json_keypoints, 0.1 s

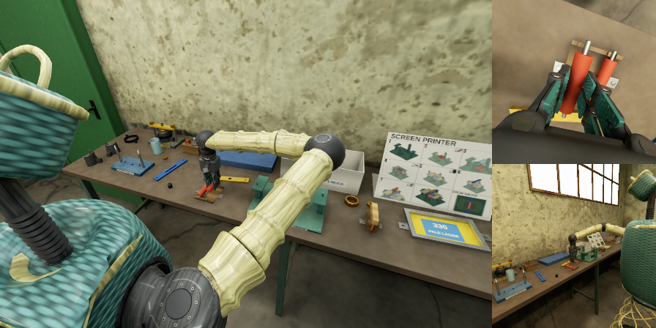R 663 12 74, 0 1 -100, 10 100 1, 23. Base. Camera -82 -400 762, 78 25 -57, 28 -96 -4
{"arm": {"points": [663.4, 11.1, 194.4, 661.0, -8.9, 74.2, 665.1, 33.5, 74.6]}, "base": [0.0, 0.0, 0.000]}

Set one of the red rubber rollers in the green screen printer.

{"arm": {"points": [664.3, -8.0, 239.2, 662.2, -23.1, 119.0, 665.3, 9.3, 119.3]}}
